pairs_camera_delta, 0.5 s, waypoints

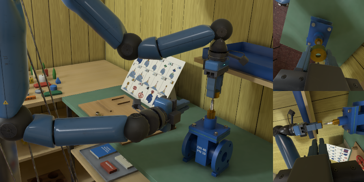R 152 44 1006, 69 -25 68, -2 93 36, 7. L 279 4 1131, -2 93 37, 63 -28 73, 40. Base. Camera 1497, 2 -93 -37

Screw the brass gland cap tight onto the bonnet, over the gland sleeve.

R: position x=+0 y=+0 z=+0 grip=+2 | L: position x=-2 y=+33 z=+13 grip=-5 | base forward=+0 left=+0 turn_left=+0.0
